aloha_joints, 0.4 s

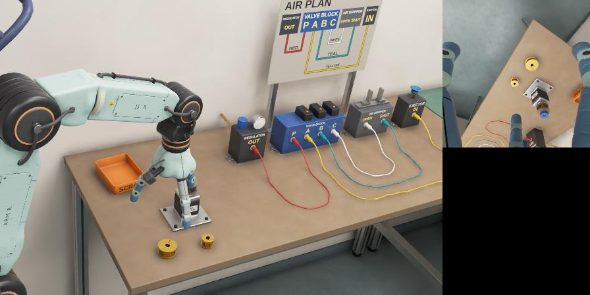R joints -13 1 102 -2 69 -77, 394 84 1145, 0 0 -100, 0 100 0, 142, tips 0 -82 147, 71 41 147, -71 41 147. Torso joints 274. Base. Camera -116 -885 2031, 45 70 -55, 87 -48 11
[-0.223, 0.013, 1.787, -0.033, 1.206, -1.338, 1.00, 0.000, -0.082, 0.147, 0.071, 0.041, 0.147, -0.071, 0.041, 0.147, 0.274, 0.000, 0.000, 0.000]

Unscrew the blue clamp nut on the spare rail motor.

[-0.225, 0.016, 1.784, -0.034, 1.207, -1.335, 1.00, 0.000, -0.082, 0.147, 0.071, 0.041, 0.147, -0.071, 0.041, 0.147, 0.274, 0.005, 0.040, 0.000]
